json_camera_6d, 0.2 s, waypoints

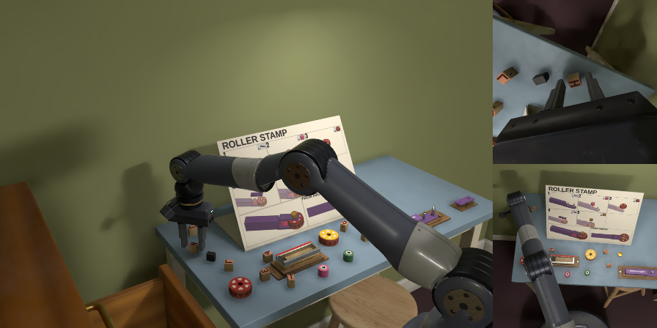R -140 210 1251, 1 91 41, -95 -11 28, 39. Base. Camera 743, 0 -91 -42
{"arm": {"position": [-0.140, 0.210, 1.251], "rotation": [-0.304, 0.398, -0.866, -0.953, -0.113, 0.282], "gripper": 0.039}, "base": [0.000, 0.000, 0.000]}

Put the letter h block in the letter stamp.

{"arm": {"position": [-0.140, 0.210, 1.251], "rotation": [-0.300, 0.395, -0.868, -0.954, -0.114, 0.277], "gripper": 0.039}, "base": [0.001, 0.000, 0.000]}
